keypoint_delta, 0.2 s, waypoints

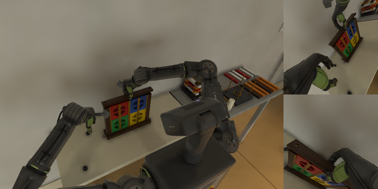R -38 697 790, 0 100 1, -48 -1 88, 26, tips 15 25 124, 23 67 125, 7 66 125, -10 43 56, -22 42 51. L -194 683 552, 1 100 0, 8 0 -100, 37, tips 15 -20 124, 24 -73 125, 6 -73 126, -10 -40 66, -21 -39 60. Base. Camera 1736, 3 66 75, 100 -5 0

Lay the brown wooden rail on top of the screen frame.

R500508500494500513508500488t502528491i498486496m499485493r500500500l501499501 L500500500t500500500m500500500r500500500l500499500 B500500500
